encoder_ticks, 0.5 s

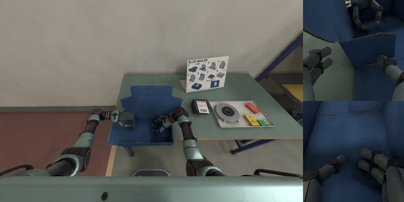R joints 10 -6 78 41 -93 0, 443 -23 826, -10 73 -67, 99 6 -8, 23, tips 0 -22 145, 12 21 147, -12 16 145. L joints 19 15 53 85 -89 -37, 504 157 857, 8 -94 -33, -95 3 -31, 83, tips 0 52 145, 12 -47 147, -12 -47 147. Torso joints 789. Base. Head 0 52. Camera 125 0 1545, 62 0 -78, 0 -100 0
2157,1980,2931,2519,992,2048,23,0,-22,145,12,21,147,-12,16,145,2263,2219,2649,3014,1039,1625,83,0,52,145,12,-47,147,-12,-47,147,789,0,0,2048,2048,2634

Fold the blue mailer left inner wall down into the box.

2161,1981,2901,2513,1000,2046,37,0,-23,146,12,21,146,-12,44,151,2048,2305,2987,3010,1168,2116,80,0,50,146,12,-48,147,-12,-48,147,788,0,0,2048,2047,2634
